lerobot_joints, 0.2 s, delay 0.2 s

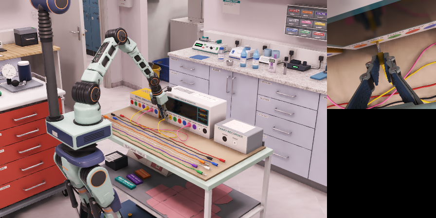R joints -22 47 -20 103 43 17 -29, 614 60 74, 33 1 -94, 0 -100 -1, 13. Torso joints 431. Base. Camera -983 -1633 1036, 64 68 -36, 73 -69 0
{"j1.pos": -21.9, "j2.pos": 47.0, "j3.pos": -19.9, "j4.pos": 102.7, "j5.pos": 43.3, "j6.pos": 16.8, "j7.pos": -29.2, "grip.pos": 9, "t1.pos": 431.4, "forward.pos": 0.0, "left.pos": 0.0, "turn_left.pos": 0.0}

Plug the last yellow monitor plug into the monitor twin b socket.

{"j1.pos": -22.0, "j2.pos": 48.0, "j3.pos": -20.5, "j4.pos": 100.8, "j5.pos": 42.9, "j6.pos": 17.8, "j7.pos": -28.4, "grip.pos": 0, "t1.pos": 431.4, "forward.pos": 0.1, "left.pos": 0.0, "turn_left.pos": 0.0}
